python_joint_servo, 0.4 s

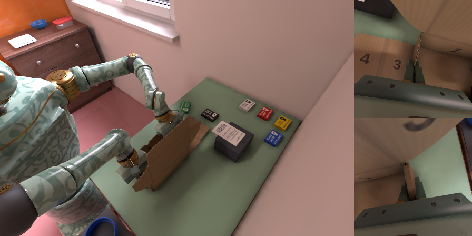R joints 130 -3 -118 95 -120 87 -82, 557 15 21, 41 -19 -89, -44 -90 -1, 13. L joints 102 54 -86 109 91 -75 53, 626 213 35, 45 -22 -86, -44 -90 0, 3. Torso joints 145. Base. Camera 775 -197 686, -22 62 -75, 96 27 -6
right.servo_j([2.270, -0.051, -2.061, 1.660, -2.103, 1.525, -1.430])
right.gripper.move(0.013)
left.servo_j([1.788, 0.947, -1.501, 1.904, 1.595, -1.308, 0.928])
left.gripper.move(0.003)
torso.move(0.145)
base.move(0.000, 0.000, 0.000)

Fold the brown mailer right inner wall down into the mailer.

right.servo_j([2.292, -0.080, -2.092, 1.683, -2.147, 1.540, -1.390])
right.gripper.move(0.009)
left.servo_j([1.786, 0.948, -1.502, 1.907, 1.592, -1.307, 0.930])
left.gripper.move(0.022)
